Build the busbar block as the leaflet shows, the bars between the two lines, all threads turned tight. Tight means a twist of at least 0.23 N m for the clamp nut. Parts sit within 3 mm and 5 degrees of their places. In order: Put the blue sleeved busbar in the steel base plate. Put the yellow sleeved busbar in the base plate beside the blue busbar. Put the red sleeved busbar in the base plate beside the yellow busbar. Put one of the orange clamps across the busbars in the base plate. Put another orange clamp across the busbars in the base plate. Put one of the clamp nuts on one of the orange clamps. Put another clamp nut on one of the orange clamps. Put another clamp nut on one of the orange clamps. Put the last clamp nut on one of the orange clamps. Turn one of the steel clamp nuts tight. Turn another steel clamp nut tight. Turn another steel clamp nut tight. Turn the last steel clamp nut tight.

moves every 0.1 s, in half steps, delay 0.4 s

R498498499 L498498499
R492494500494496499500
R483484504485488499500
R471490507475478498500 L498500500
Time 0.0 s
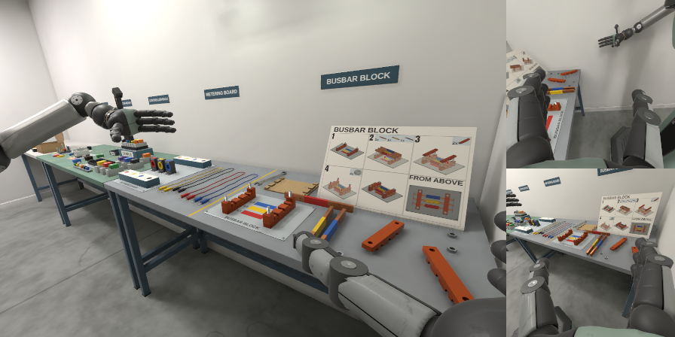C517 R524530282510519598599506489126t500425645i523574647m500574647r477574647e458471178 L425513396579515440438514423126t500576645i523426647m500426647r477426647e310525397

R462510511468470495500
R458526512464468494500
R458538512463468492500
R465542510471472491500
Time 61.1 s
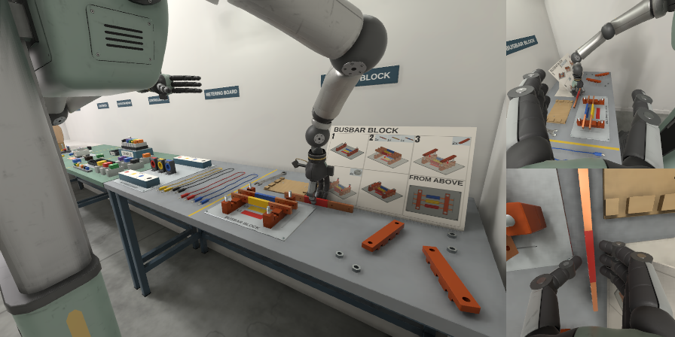C517 R548592435503599512560489579027t500477645i523521647m500521647r477521647e546480362 L436484462586515452450514415126t500576645i523426647m500426647r477426647e321497445

Rt500502500i500497500m500498500r500498500
Rt500505500i500494500m500494500r500495500
hold
Rt500505500i500494500m500494500r500495500
Rt500505500i500494500m500494500r500495500
Rt500505500i500494500m500494500r500495500
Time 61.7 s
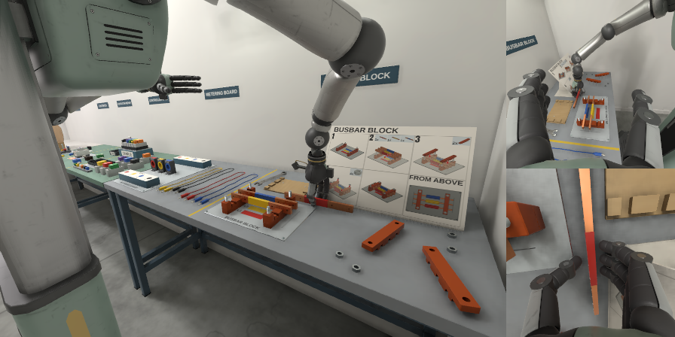C517 R548592435503599512560489579025t500478645i523520647m500521647r477521647e546480362 L436484462586515452450514415126t500576645i523426647m500426647r477426647e321497445

Rt500505500i500494500m500494500r500495500
Rt500505500i500499499m500499499r500495500
Rt500505500r500495500
Rt500501500i500498499m500498499r500499500
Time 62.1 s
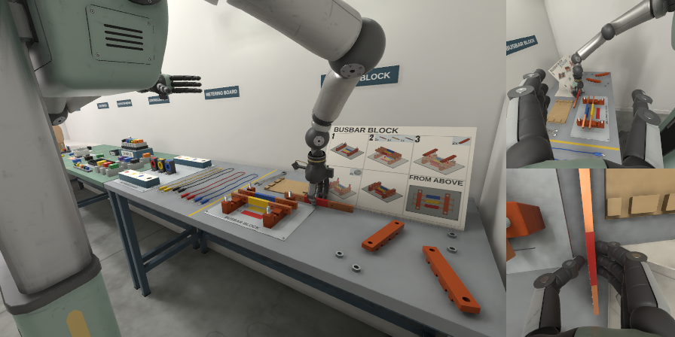C517 R548592435503599512560488579013t500483645i523514647m500514647r477515647e546480362 L436484462586515452450514415126t500576645i523426647m500426647r477426647e321497445

Rt500515492i500488496m500489496r500491496
Rt500529481i500479491m500480492r500482491
Rt500539471i500474487m500475488r500476487
R500498498
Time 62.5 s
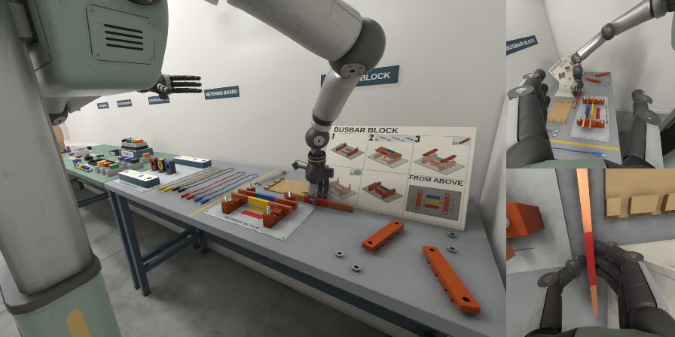C517 R548592435503599512560488579008t500487645i523512647m500512647r477512648e546480362 L436484462586515452450514415126t500576645i523426647m500426647r477426647e321497445

Rt500537472
Ri500476488
hold
hold
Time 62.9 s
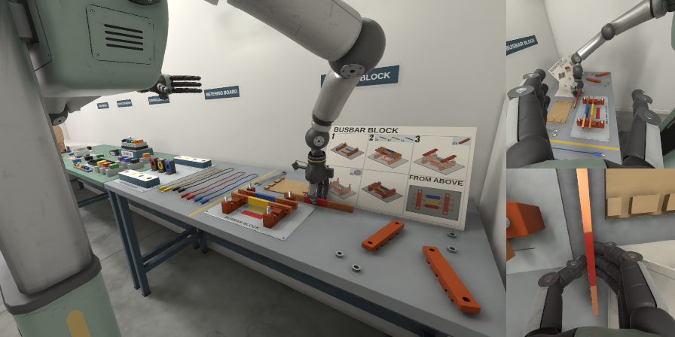C517 R548592435503599512560489579003t500489644i523510646m500510646r477510646e546480362 L436484462586515452450514415126t500576645i523426647m500426647r477426647e321497445

R500492498
R498472499
R491446498e515472492
R471418493501502498500e523458484
